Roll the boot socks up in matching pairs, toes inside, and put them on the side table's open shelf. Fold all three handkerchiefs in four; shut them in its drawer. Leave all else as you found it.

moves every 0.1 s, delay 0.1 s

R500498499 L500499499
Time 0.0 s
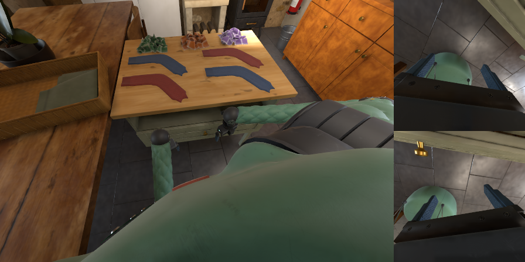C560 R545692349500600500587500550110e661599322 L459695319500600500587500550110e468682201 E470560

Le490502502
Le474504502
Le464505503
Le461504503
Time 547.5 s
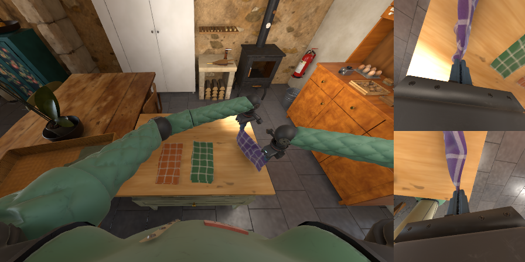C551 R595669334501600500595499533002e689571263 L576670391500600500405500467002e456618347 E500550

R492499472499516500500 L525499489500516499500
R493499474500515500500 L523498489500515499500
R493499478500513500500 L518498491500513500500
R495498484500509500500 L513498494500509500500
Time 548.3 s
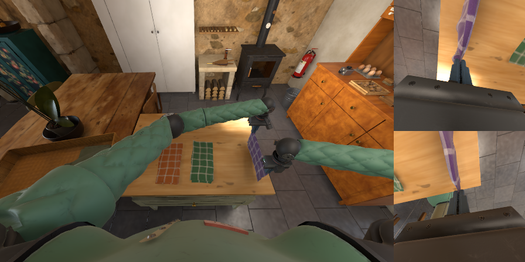C551 R591669318501600499600499500002e690570257 L591670385500600500400500501002e469613347 E500550

hold
hold
hold
hold
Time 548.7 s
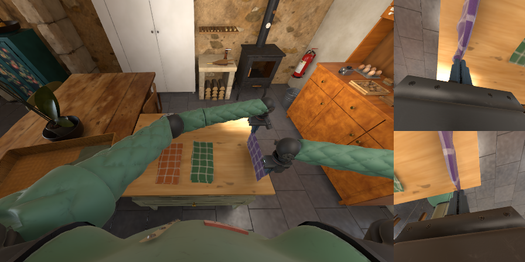C551 R591669318501600499600499499002e691570257 L591670385500600500400500501002e469613347 E500550

hold
L499498499
hold
hold
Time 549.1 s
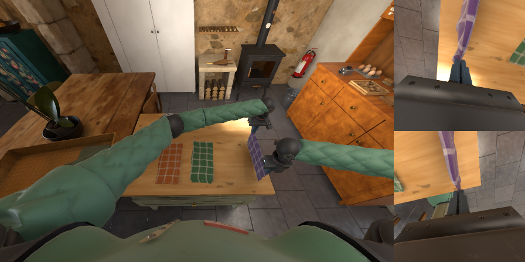C551 R591669318501600499600499499002e691570257 L591670385500600500400500501002e469613347 E500550

hold
R498501498 L498500499500500499500
R496505498500500498500 L497503499500500498500
R493510499500500496500 L494508499500500496500
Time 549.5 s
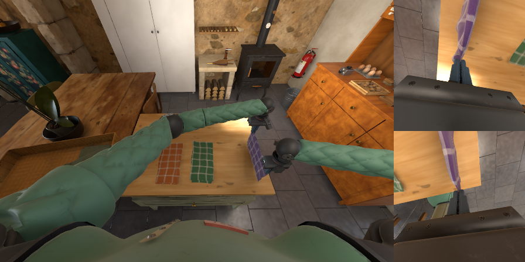C551 R590670318502600500600498499002e690571258 L591671385501600500400501501002e468614347 E500550

R490513499500500495500 L491511500501500494500
R487516499500500493500 L486514500501500492500
R484517498500500491500 L484515499500500491500
R481517498500500490500 L482517499500500490500
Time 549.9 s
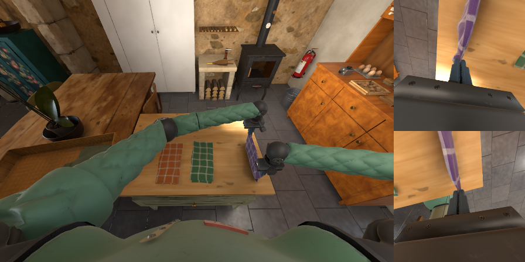C551 R585677318512599499599488499002e686580269 L586677385512599500401512500002e458621345 E500550

R481516498500500491500e481525535 L481515499500501490500
R480516498500500491500 L479516499500500491500
R480515498500500492500 L480515499500500492500
R479515498500500492500 L480515499500500492500
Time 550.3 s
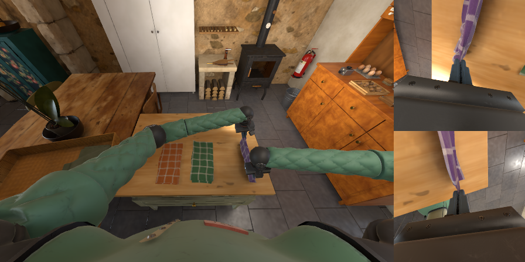C551 R578684318524597499597476499002e678592283 L578685385525597500403525501002e445629342 E500550

R479515498500500493500 L479515499500500492500
R478515499500500493500 L478515500500500493500
R478515499500500493500 L478514500500500493500
R478514499500500494500 L479514499500500494500
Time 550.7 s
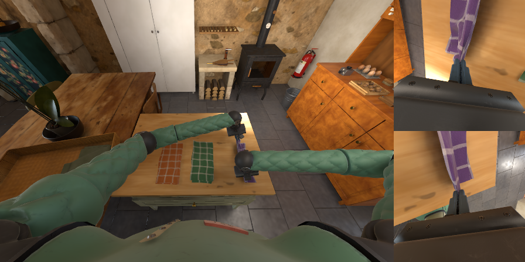C551 R570691318533594499594467499002e670600291 L571691385533594500406533501002e436634338 E500550

R478514499500500494500e474522523 L478514499500500494500
R479513498500500495500e474519522 L479513499501500495500
R478514498500500496500e474519520 L477514500501500495500
R477514499500500496500 L478514499500500496500
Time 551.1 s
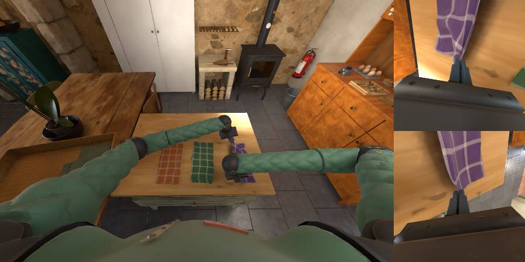C551 R560698318541591499591459499002e657612303 L561698385542591500409542501002e423640332 E500550

R477513499500500497500 L477513500500500497500
R479511498500500497500 L479511499500500497500
R482510498 L482509499
R487507499 L487506500500500499500
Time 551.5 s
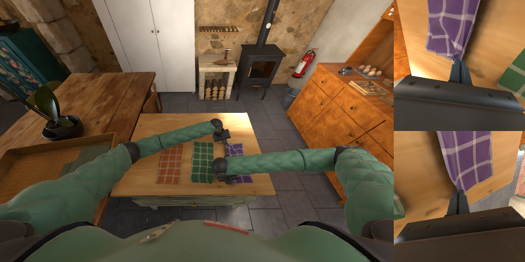C551 R552703318545589499589455499002e647620308 L553704385545589500411545501002e415642328 E500550

R492504499 L492503500
L497501499
hold
hold
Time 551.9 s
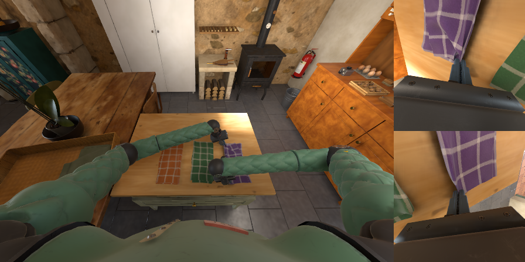C551 R550705318545589499589455499002e646622309 L551705385545589500411545501002e414643327 E500550

hold
R500498499500500499511 L500497500500500500511
R501497499500500499524 L501497500500500500524
R502497499500500500500 L502497499
R503497499 L502497499
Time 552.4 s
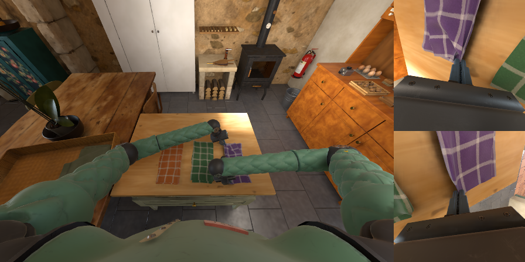C551 R550705318545589500589455499007e646622309 L551705385545589499411545501005e414643328 E500550

hold
R499498499 L500497499
R497496499 L498496499
R496493499 L497493499
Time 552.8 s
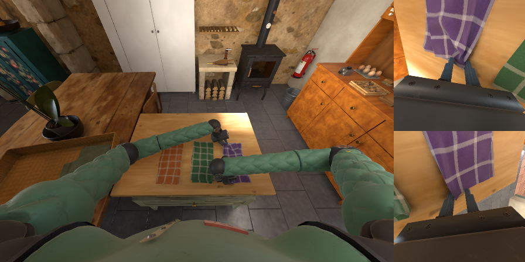C551 R551704318545589499589455499026e646621308 L552704385545589499411545501026e414642328 E500550

R495490499 L495490499
R494488499e496496507 L493487499
R492486499 L492485499
R492484500 L492484499
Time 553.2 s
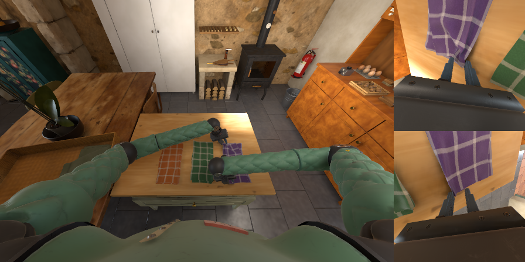C551 R550701318545589500589455499026e646621310 L550701385545589500411545501026e412641328 E500550

R492485499e494490514 L492485499
R493486499e493483520 L493485499
R496491499e495488514 L495491499
R498496499
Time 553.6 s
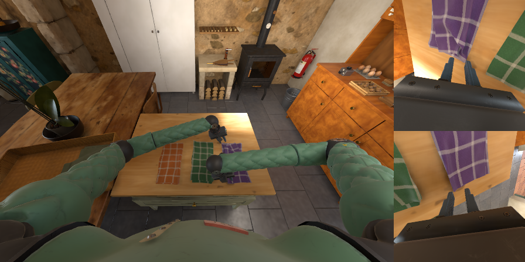C551 R547695318545589500589455499026e643617315 L547695385545589500411545501026e409639329 E500550

hold
L500498499
hold
hold
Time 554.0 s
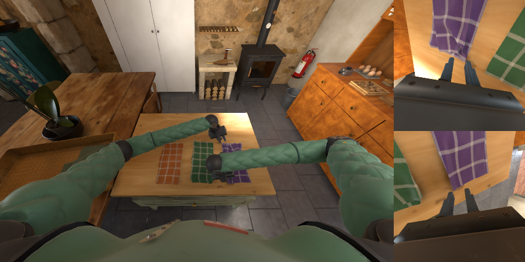C551 R546694318545589499589455499026e643616316 L547694385545589500411545501026e409639329 E500550

R498500499
hold
hold
hold
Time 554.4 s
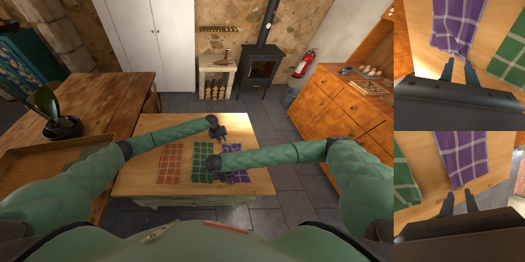C551 R546694318545589499589455499026e643616316 L547694385545589499411545501026e409639329 E500550

R502498499500499501500 L502498498500500501497
R504496500499498502504 L505498498500500503491
R509493500499497504500 L511498497501500507500
R514490500499495506506 L517499496501500510492
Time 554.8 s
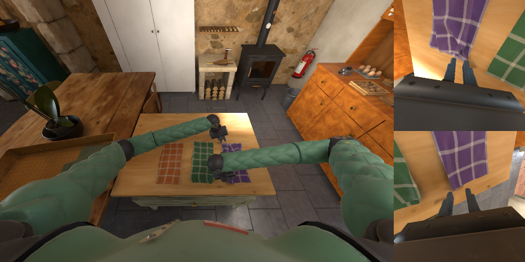C551 R549693318542591500591458502030e647614314 L550694384541591500409541501017e413638331 E500550

R518488501498494508500 L521499496500500512500
R519487501497493509505 L522499495500500514492
R520487501497492509500 L521498496500500514500
R520488502498491509504e531471478 L518499496500500512500
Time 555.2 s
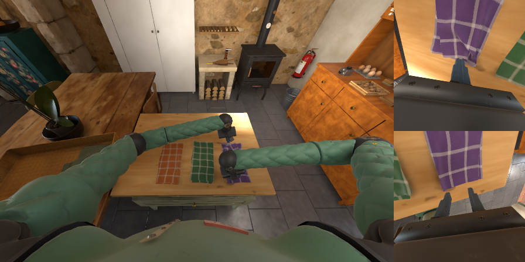C551 R557688318530595500594470514040e660604305 L559695383522598500402522501000e428633338 E500550

R519490503498490509500 L515500497501500510500
R518492502498489509504 L512501498501500508500
R520494502498489509500 L510502498500500507500
R520495503499489509504 L508503499500500506500
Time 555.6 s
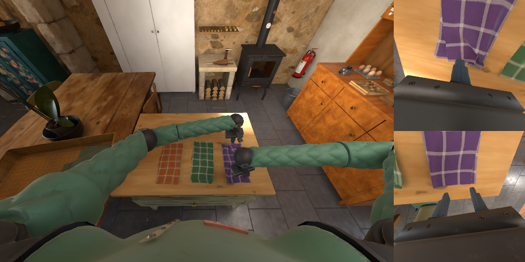C551 R564686320518598501594482528048e669595297 L564696382511599500401511501000e437631340 E500550

R520496504499488509500 L507504499500500505500
R520496503498487508504 L506504499500500504500
R519496503498487507500 L505505499500500503500
R519497503499487505503 L504506499500500503500
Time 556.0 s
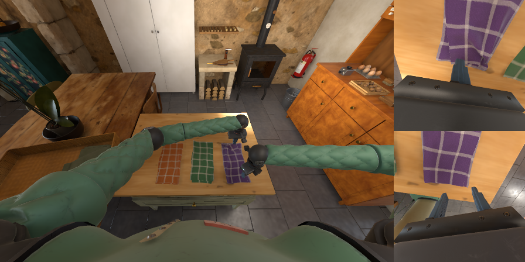C551 R573684322506600501589495545056e679585284 L567698382503600500400503501000e445629341 E500550

R519497504500486504500 L502507499
R519498504500486503500 L501507499501500501500
R517498503499487501500 L500507499
R513499502500489500503e504490495 L500506499
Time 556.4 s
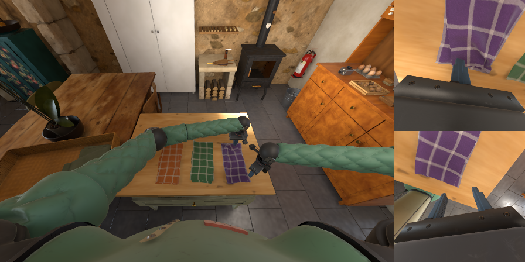C551 R582684324500600500577500564059e685578274 L568702382500600500400500501000e449630341 E500550

R509499501500492500500 L499504499500500500500
R506498501500495499500 L498502499
hold
hold
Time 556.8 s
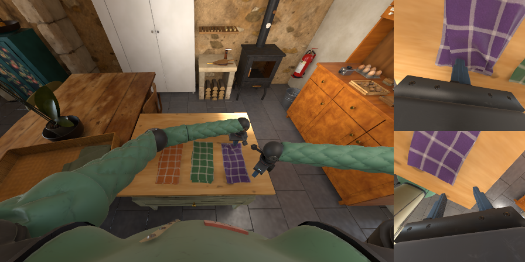C551 R585684325500600500571500570062e686575273 L568704382500600500400500501000e449630340 E500550

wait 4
L499499499
L499500499
L499501499
L499502499
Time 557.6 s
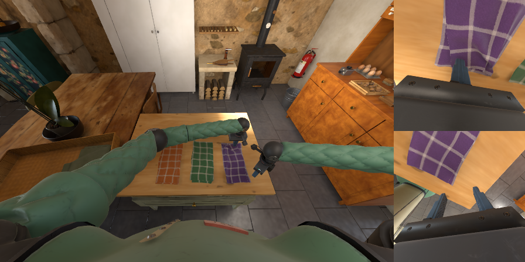C551 R585684325500600500571500570062e686575273 L568705382500600500400500501000e449631340 E500550

L499502499
L499502500
L499502500
L499503499
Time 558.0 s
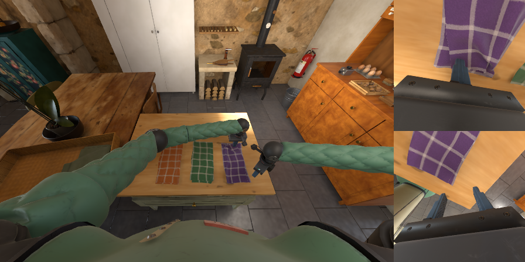C551 R585684325500600500571500570062e686575273 L568706383500600500400500501000e450631340 E500550

L500502499
L500501499
L499498499
hold
hold
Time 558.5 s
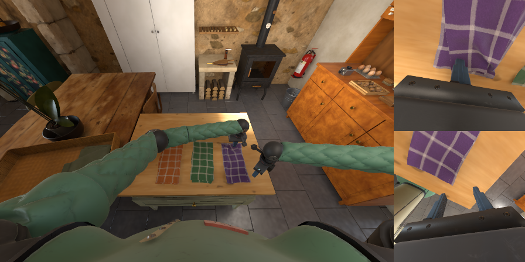C551 R585684325500600500571500570062e686575273 L568707383500600500400500501000e450631340 E500550

hold
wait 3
L499499499
L500500499
L502500499
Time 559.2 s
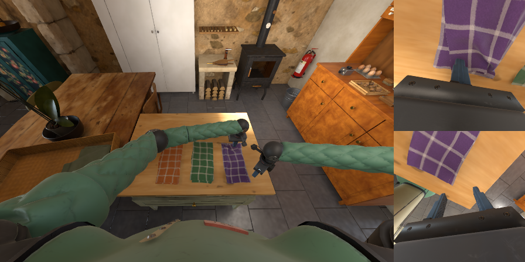C551 R585684325500600500571500570062e686575273 L568707383500600500400500501000e450631340 E500550

L504500499
L507499499
L508499499
L509499499
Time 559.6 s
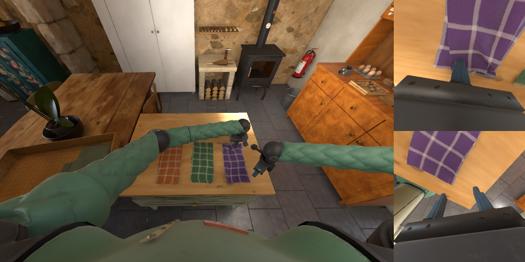C551 R585684325500600500571500570062e686575273 L571707383500600500400500501000e453631339 E500550

L508499499
L508499498
L508499498
L508499499
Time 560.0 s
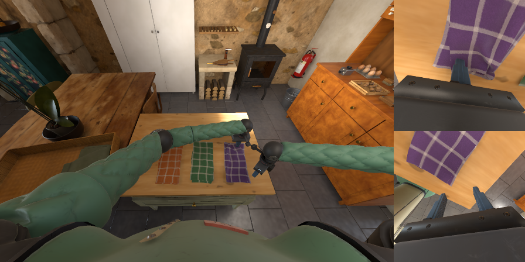C551 R585684325500600500571500570062e686575273 L575707382500600500400500501000e457631339 E500550

L507499499
L506499499
L504499499
hold
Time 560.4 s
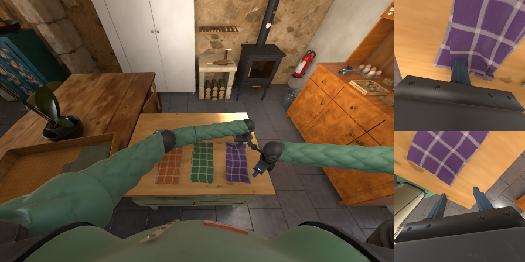C551 R585684325500600500571500570062e686575273 L577707382500600500400500501000e459631339 E500550

hold
hold
L499492499
L499485499500500500515
L498481500
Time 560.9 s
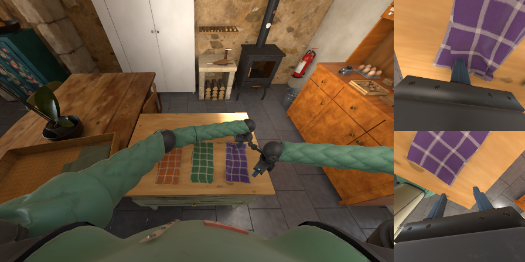C551 R585684325500600500571500570062e686575273 L578705382500600500400500501000e459630339 E500550

L496483501500500500540
L492488505500500500540
L488495509500500500521
L488498508
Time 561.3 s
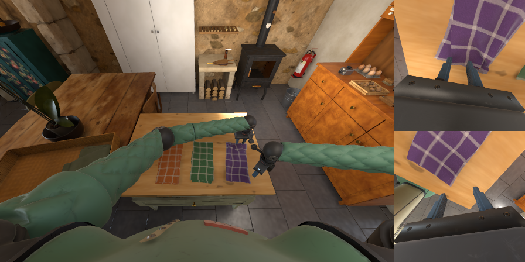C551 R585684325500600500571500570062e686575273 L576700384500600500400500501042e457628341 E500550

L491500505
L495504502
L498508500
L499510499
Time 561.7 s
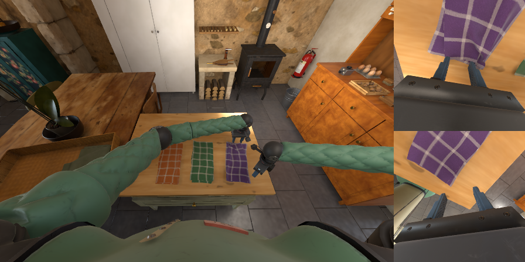C551 R585684325500600500571500570062e686575272 L573702387500600500400500501044e455629341 E500550

L499510499
L499506499
hold
hold
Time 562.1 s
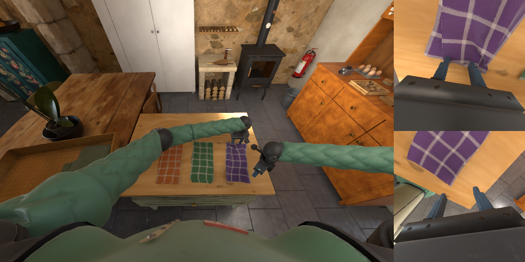C551 R585684325500600500571500570062e686575273 L572705387500600500400500501044e456630340 E500550

hold
L499499499
hold
L499500499
L499500499
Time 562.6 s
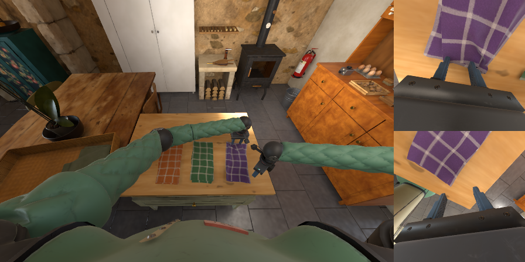C551 R585684325500600500571500570062e686575273 L572706387500600500400500501044e456630340 E500550

L499501499
L500502499
L500503499
L499502499
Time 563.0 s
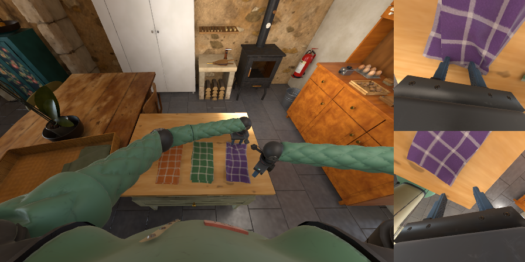C551 R585684325500600500571500570062e686575273 L573707387500600500400500501044e456630340 E500550

L499498499
L499498499
hold
hold
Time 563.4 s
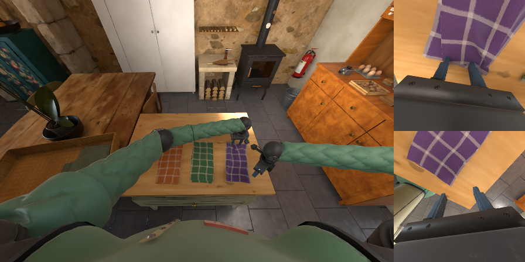C551 R585684325500600500571500570062e686575273 L573707387500600500400500501044e456630340 E500550

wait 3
L499500499
L499500499500500500506
L500501499
L501501499500500500511
L502501499
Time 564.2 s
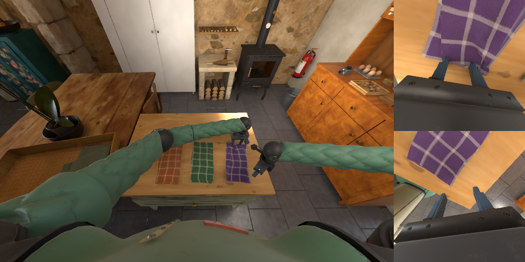C551 R585684325500600500571500570062e686575273 L573707387500600500400500501055e457630340 E500550

L502501499500500500505
L502500499
L502500499500500500505
L502501499
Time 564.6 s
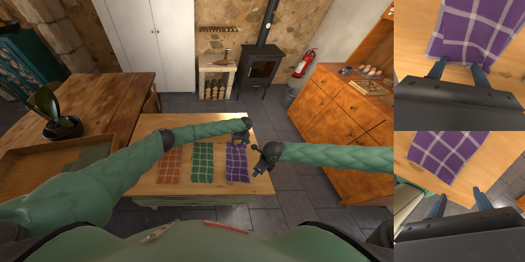C551 R585684325500600500571500570062e686575273 L575707387500600500400500501064e458630340 E500550

L502501499500500500506
L502500498
L501500498501500500505
L502501499
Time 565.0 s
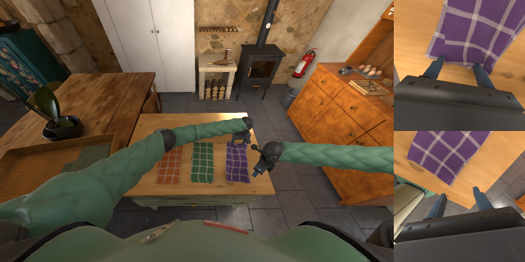C551 R585684325500600500571500570062e686575273 L576707387500600500400500501075e459630340 E500550

L502500499500500499505
L502500499
L502500499
hold
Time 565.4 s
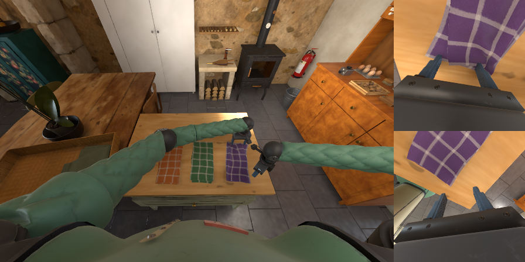C551 R585684325500600500571500570062e686575273 L576707387500600500400500501080e460630339 E500550

hold
hold
L499498498
L499495498500500499497
L498489498500500499496
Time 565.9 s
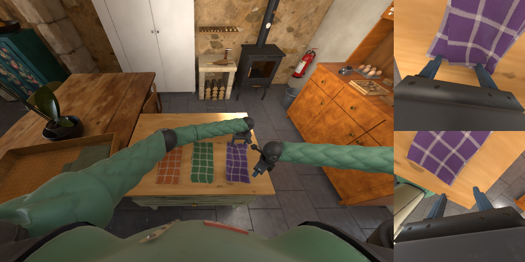C551 R585684325500600500571500570062e686575273 L577707387500600500400500501080e460630339 E500550

L497483498500500500490
L496480497500500500496
L495481497
L495486498
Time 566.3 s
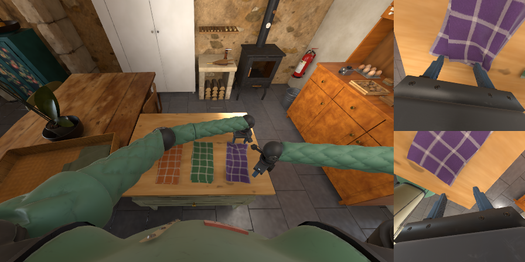C551 R585684325500600500571500570062e686575273 L576701386500600500400500501070e458628340 E500550

L497491498
hold
hold
L499498499
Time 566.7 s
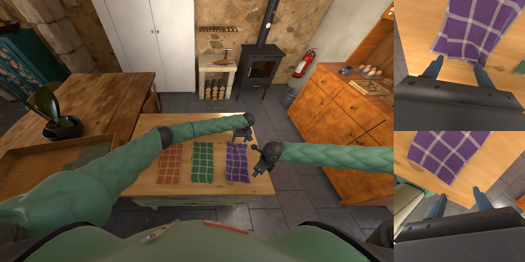C551 R585684325500600500571500570062e686575273 L575698386500600500400500501072e456627341 E500550

L499498499500500500497
hold
hold
L497498499501500500496
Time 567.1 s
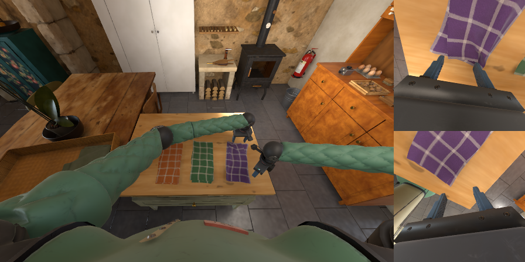C551 R585684325500600500571500570062e686575273 L575698386500600500400500501069e456627341 E500550

L495497499501500499481
L491497499
L488497499500500498478
L485497499
